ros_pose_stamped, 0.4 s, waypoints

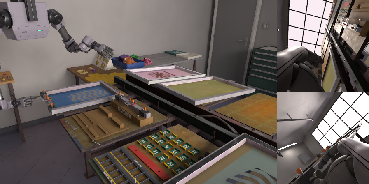R 96 -82 11, 38 93 0, 87 -36 34, 11, tips 15 28 124, 22 65 126, 5 44 74, -11 40 66, -27 37 59. L 428 413 282, 42 53 -74, -90 36 -26, 96, tips 15 12 123, 26 -105 124, 5 -106 125, -16 -106 122, -40 -102 103. Base. Camera 1662 -883 668, -54 76 -36, 81 58 0
right_pose: {position: {x: 0.0956, y: -0.0822, z: 0.0113}, orientation: {x: -0.511, y: -0.490, z: -0.646, w: 0.287}}
right_gripper: {position: 0.0109}
right_thumb: {thumb_x: 0.0151, thumb_y: 0.0282, thumb_z: 0.1241}
right_index: {index_x: 0.0220, index_y: 0.0646, index_z: 0.1256}
right_middle: {middle_x: 0.0050, middle_y: 0.0435, middle_z: 0.0742}
right_ring: {ring_x: -0.0113, ring_y: 0.0403, ring_z: 0.0659}
right_little: {little_x: -0.0270, little_y: 0.0373, little_z: 0.0593}
left_pose: {position: {x: 0.4278, y: 0.4133, z: 0.2825}, orientation: {x: -0.558, y: 0.746, z: 0.091, w: 0.352}}
left_gripper: {position: 0.0960}
left_thumb: {thumb_x: 0.0150, thumb_y: 0.0120, thumb_z: 0.1231}
left_index: {index_x: 0.0259, index_y: -0.1054, index_z: 0.1244}
left_middle: {middle_x: 0.0050, middle_y: -0.1062, middle_z: 0.1253}
left_ring: {ring_x: -0.0161, ring_y: -0.1063, ring_z: 0.1217}
left_little: {little_x: -0.0397, little_y: -0.1020, little_z: 0.1032}
base: {forward: 0.0000, left: 0.0000, turn_left: 0.000}

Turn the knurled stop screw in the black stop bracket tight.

right_pose: {position: {x: 0.0930, y: -0.0807, z: 0.0114}, orientation: {x: -0.507, y: -0.493, z: -0.645, w: 0.290}}
right_gripper: {position: 0.0084}
right_thumb: {thumb_x: 0.0151, thumb_y: 0.0312, thumb_z: 0.1241}
right_index: {index_x: 0.0220, index_y: 0.0616, index_z: 0.1256}
right_middle: {middle_x: 0.0050, middle_y: 0.0436, middle_z: 0.0736}
right_ring: {ring_x: -0.0114, ring_y: 0.0403, ring_z: 0.0660}
right_little: {little_x: -0.0273, little_y: 0.0372, little_z: 0.0588}
left_pose: {position: {x: 0.4269, y: 0.4133, z: 0.2820}, orientation: {x: -0.558, y: 0.746, z: 0.091, w: 0.351}}
base: {forward: -0.0001, left: 0.0000, turn_left: 0.000}
